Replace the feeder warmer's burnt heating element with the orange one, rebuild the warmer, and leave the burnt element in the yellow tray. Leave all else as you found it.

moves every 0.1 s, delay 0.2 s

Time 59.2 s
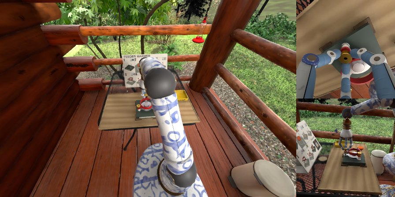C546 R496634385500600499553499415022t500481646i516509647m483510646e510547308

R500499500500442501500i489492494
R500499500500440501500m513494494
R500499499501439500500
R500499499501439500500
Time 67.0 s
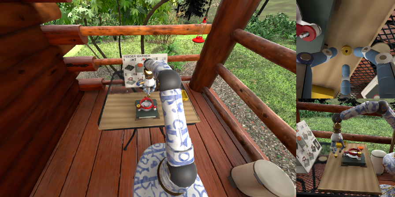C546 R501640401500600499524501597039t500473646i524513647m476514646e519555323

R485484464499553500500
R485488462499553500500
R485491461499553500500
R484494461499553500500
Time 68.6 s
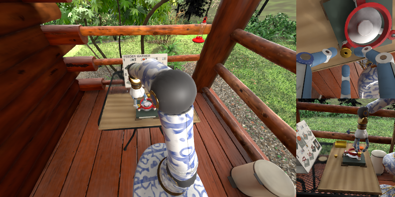C546 R484629359500600499573500432039t500473646i524514647m476514646e514537289

R500510500t500502500i497499500m502499500
R500506500t500508500i493496500m507496500
R500502500t500511500i490494500m510494500
R500500500t500501500i498498499m502499499
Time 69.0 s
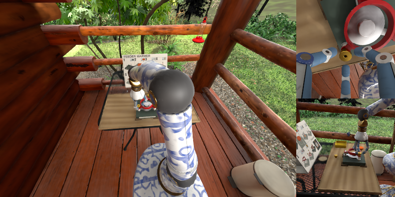C546 R484633358500600499573500432038t500473646i523513647m476514646e513538290

R500500500t500504498i493496497m506496497
Rt500507496i490494494m509495495
Rt500510496i488493494m511493495
R500499500500496500500t500508497
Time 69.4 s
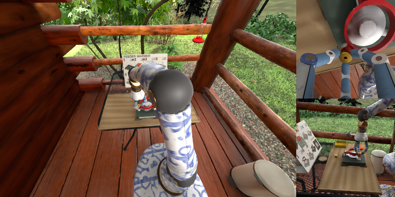C546 R484634358500600499573500432022t500480646i516509646m484509645e513538290

R500499500500475500500t500506498i491495496m507496497
R500499500500453500500t500504499i493496497m506497498
R500499500500442500500t500505498m507497497
R500499500500440500500t500506497i492495496m509497496
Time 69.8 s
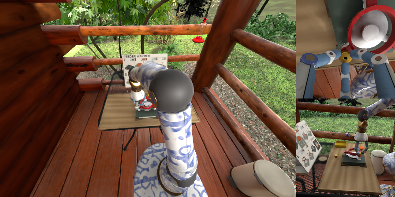C546 R484634358500600499588500452021t500480646i516509646m484509645e513538290

R500500500501440500500t500507497i491494495m510496495
R500500500501440500500t500508497i490493495
R500499499500440500500
R500499500500439500500
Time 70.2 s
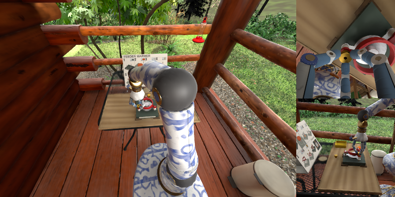C546 R484634358500600500593500537021t500481646i516509646m484509645e515538291

R501499500500439500500t500507497
R501500500500440500500
R500500500500440500500
R500499500500440500500
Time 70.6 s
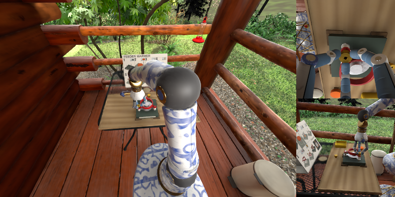C546 R484634358500600499518501598021t500481646i516509646m484509645e518537293

R500499500500439500500
R501500500500439500500
R501500500500440500500
R500500500500440500500
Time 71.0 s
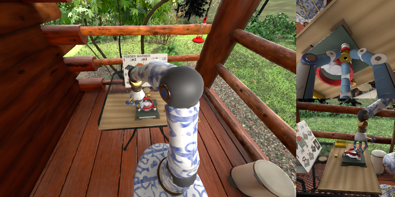C546 R484634358500600499443500582021t500481646i516509646m484509645e520537293

R500500500500440500500
R500499500501440500500
R500499500501439500500
R500500500500439500500
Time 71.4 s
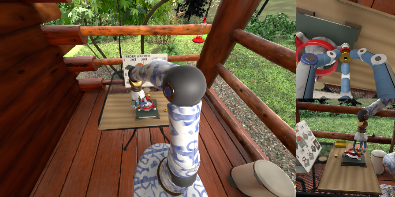C546 R484634358500600499400500507021t500481646i516509646m484509645e522538295

R500500500500440499500
R500500500500440500500t500505498i492495496m508497497
R500500500500440500500t500502499i497498499m503499499
R500499500501448500500t500499500i501500500m499500500
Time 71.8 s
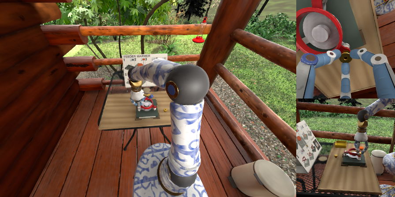C546 R484634358500600499433499426021t500481646i516509646m484509645e524538296

R500499500501489500500i501500500m499501500
R500498500500534500500t500498500i502501500m499501500
R500499500500556500500
R500499500500560500500t500499500
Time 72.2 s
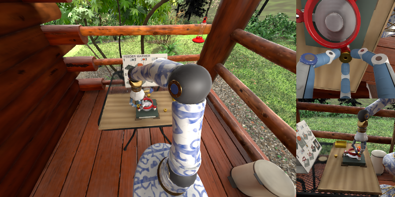C546 R484634358500600500467500406024t500479646i517510646m482510646e525538296

R501500500500560500500
R501500500500561501500
R500500500500561501500t500499500i502501500m499501500
R500500500499560500500
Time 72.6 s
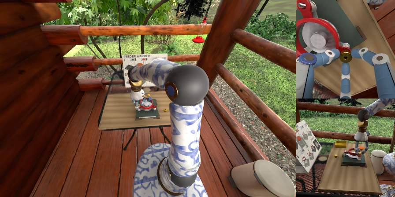C546 R484634358500600500406500466026t500478646i518511646m482511646e523538295

R500500500499560500500m499500500
R500500500500560500500m499500500
R500499500500560500500t500499501m498500501
R500499500500561500500i501500500
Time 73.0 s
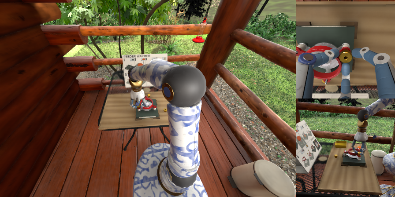C546 R484634358500600499415500552029t500477646i520512646m481511646e521537294

R500500500500561500500m499501501
R500500500500560500500
R500500500500560500500
R500500500500560501500
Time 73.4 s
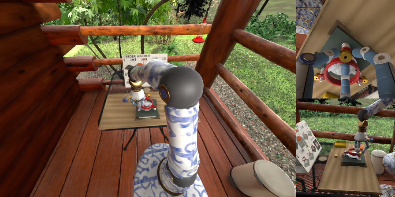C546 R484634358500600499499501600031t500476647i521512646m480512647e519537293

R500500500500561501500
R501500500500561500500
R500500500500560500500
R500500500500560500500
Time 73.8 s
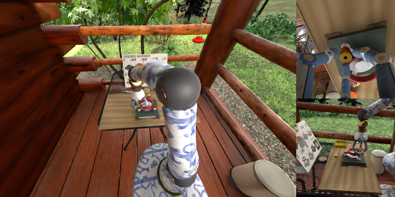C546 R484634358500600499570501571031t500476647i521512646m480512647e517537292

R500500500500560500500
R500501500500560500500t500503500i498499500m502498500
R500501500500560500500t500505500i496498500m504497500
R500500500499556500500t500505500m504497500
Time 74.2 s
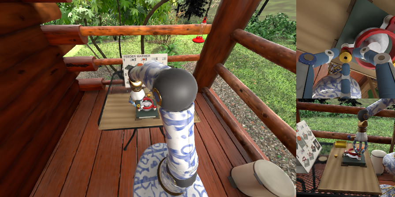C546 R484634358500600499599500490031t500476647i521512646m480512647e515537291

R500500500500536500500t500505500i496498500m505498500
Rt500501500i496498500m501500500
R501500500500502500500t500502499i499500500m502499499
R501500500t500505497i495497497m506495496
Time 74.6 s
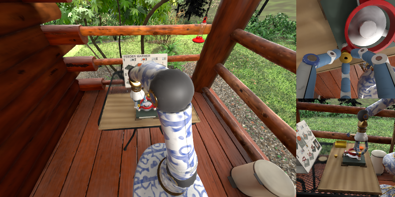C546 R484634358500600499573500431023t500481647i517510647m483511647e514538291

R500500500500496500500t500509496i492496495m510493495
R500500500500475500500
R500499500500452500500
R501499500500442500500i493494497
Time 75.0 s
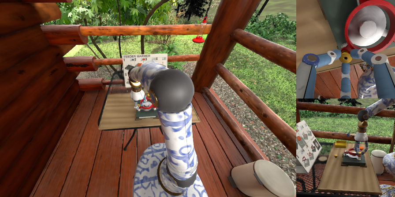C546 R484634358500600499577500436021t500482646i516510646m483509646e514538291

R501499500501440500500t500509497i492493496m512494495
R500499500501439500500t500510496i491493495m513494494
R500499500500439500500i490493495
R500499500500440500500
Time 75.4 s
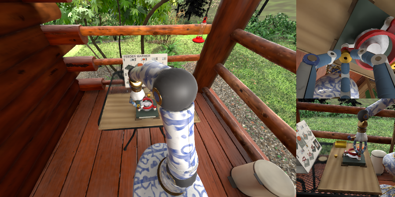C546 R484634358500600500599500516021t500482647i516510646m483509647e516538291

R500499500500440500500m513493493
R500499500500440500500t500510495i490492494
R500499500500440500500
R500499500500439500500
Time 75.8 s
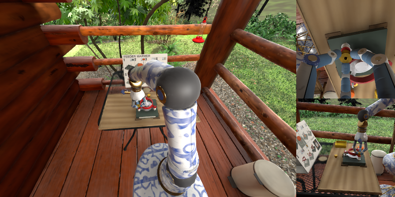C546 R484634358500600499539501592021t500482647i516510646m484510646e518537293

R500499500500439500500
R500499500500440500500
R500499500500440500500
R500499500500440500500
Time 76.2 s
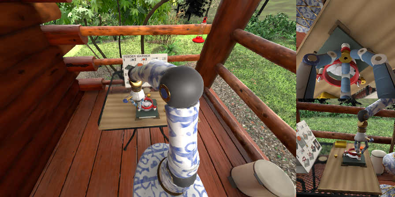C546 R484634358500600499453501588021t500482646i516509646m484510646e520537294

R500499500500439500500
R500499500500439500500
R500499500500440500500
R501499499500440500500
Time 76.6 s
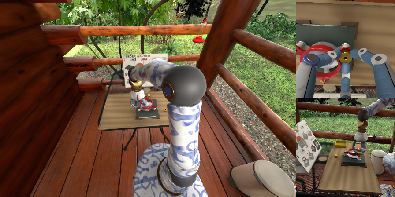C546 R484634358500600499404500528021t500482646i516509646m484510646e521538295

R501499499500439500500
R500499500500440500500
R500499500500440500500t500508497i493493496m509494496
R501499500501439500500t500503499i497498499m503498499
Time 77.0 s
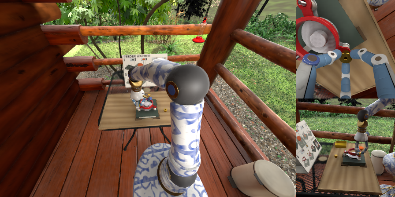C546 R484634358500600499418499443021t500482646i516510646m484510646e524538296

R501499500501448500500t500499500i500501500m499500500
R500499500500489500500t500499500i501501500m499501500
R500498500500534500500t500498500i502500500m499501500
R500498500500556500500t500498500i503500500m499501500
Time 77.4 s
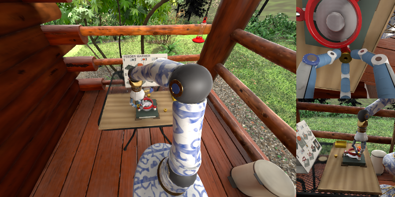C546 R484634358500600499480499402024t500481647i516511646m482510647e526538297

R500499499500561500500t500497500i503501500m498501500
R500500500500561500500i502501500
R500500500500560500500t500498500
R500500500500560501500
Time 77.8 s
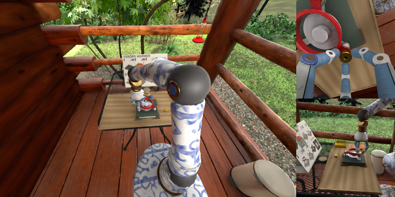C546 R484633358500600500410500456029t500478647i519511646m480511647e524538295

R500500500500560501500i501500500
R501500500499560500500t500499500
R500500500499561500500
R500500500500561500500
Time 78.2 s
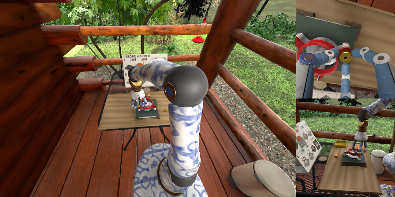C546 R484633358500600500405500532030t500477647i520512646m480512647e522537294

R500499500500560500500
R500499500500560500500
R500500500500560500500
R500500500500560500500
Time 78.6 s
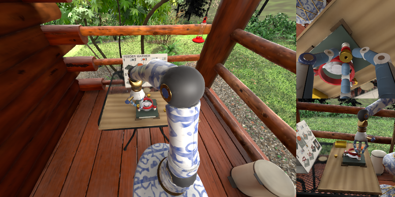C546 R484633358500600499466501594031t500476647i520512646m480512647e520537293

R500500500500560501500
R500500500500560501500
R500500499500561500500
R500500500500561500500
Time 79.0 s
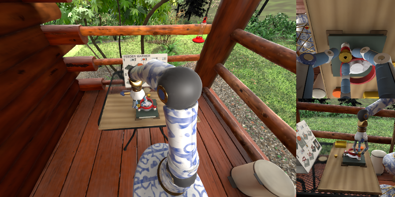C546 R484633358500600499552501585031t500476647i520512646m480512647e518537293

R500500500500560500500
R500500500499560500500
R500501500500560500500t500503500i498499501m503498500
R500501500500560500500t500506500i496498501m505497500
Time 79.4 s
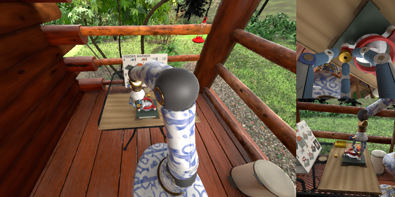C546 R484634358500600499599500512031t500476647i520512646m480512647e516537292

R500500499500556500500i496498500
R500500500500536500500t500506500i495497500m505497500
Rt500503498i496498498m504498498
Rt500506497i492496496m508495496
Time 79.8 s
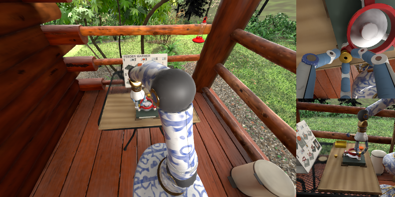C546 R484634358500600499574500433023t500480647i518510647m484510648e514538291

Rt500508495i488494494m511492493
R500500500500496500500i489495495
R500499500500475500500m510493494
R500499500500453500500
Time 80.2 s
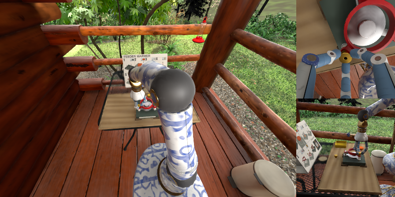C546 R484634358500600499574500433021t500481646i516509646m485509647e514538291

R500499500500442500500t500509497i490495495m512494494
R500499500500439500500t500509496i489494494m513493493
R500499499500439500500
R500499499501440500500
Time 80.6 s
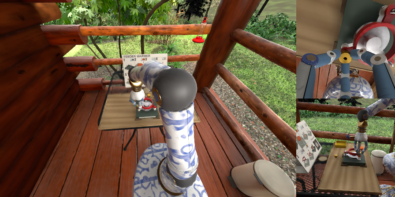C546 R484634358500600499600500505021t500481646i516509646m484509647e516538292

R500499499500440500500
R500499500500440500500
R501499500500439500500
R501499499500439500500
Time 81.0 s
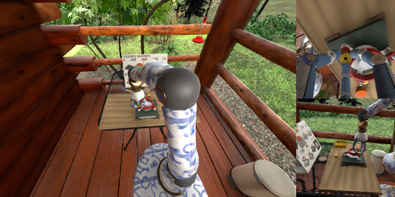C546 R484634358500600499567500574021t500481646i516509646m484509646e517537292

R501499500500440500500
R501499500500440500500
R501499500500440500500
R501499500500440500500
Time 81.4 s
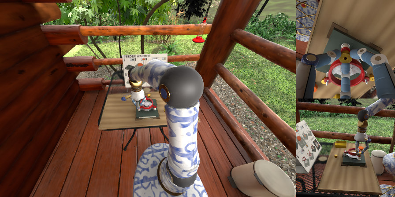C546 R484634358500600500484500599021t500481646i516509646m484509646e519537293

R500499500500439500500
R500499500500439500500
R501499500500440500500
R501499500500440500500
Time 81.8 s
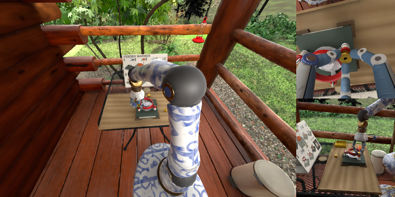C546 R484634358500600499413500549021t500481646i516509646m484509646e521537294

R500499500500439500500
R500499500501439500500
R500499500501440500500
R500499500501440500500t500506498i491495496m510494495
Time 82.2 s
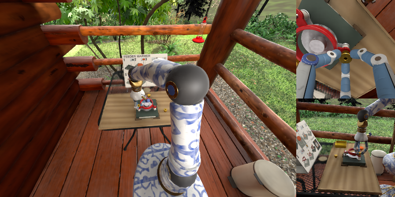C546 R484634358500600499407499462021t500482646i516509646m484509646e523538296

R500499500500440500500t500502499i497499499m503498499
R500499500500448500500t500499500i501500500m499500500
R500499500500489500500i501501500m499501500
R500498500500534500500t500498500i502501500m499501500
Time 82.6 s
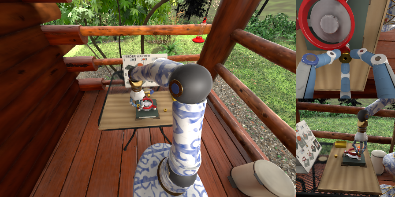C546 R484634358500600499470499405022t500481646i516510646m483509647e526538297

R500498500500556500500t500498500i502501500m498501500
R500499500500560500500t500497500i502501500
R500500500500560500500t500499500m498501499
R500500500500561500500t500499500
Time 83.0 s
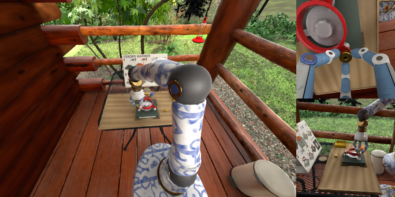C546 R484633358500600499422499437028t500478646i519511646m481511647e524538296

R500500500499561500500i501501500
R500500500499560500500t500499500i501501500m499501500
R500500500500560500500
R500499500500560500500
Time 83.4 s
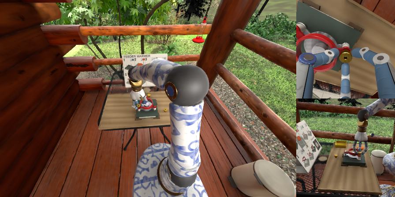C546 R484633358500600499402500521030t500477646i520512647m480512646e522537295

R500500500500561500500
R500500500500561500500
R500500500500560500500
R501499500500560500500
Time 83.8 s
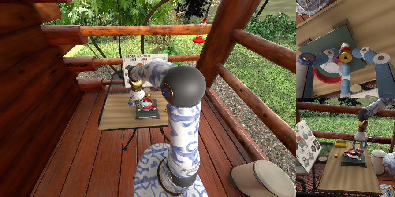C546 R484633358500600499456501590031t500476646i520512647m480512646e520537293

R500500500500560501500
R500500500500560501500
R500500500500560500500
R500499500499560500500
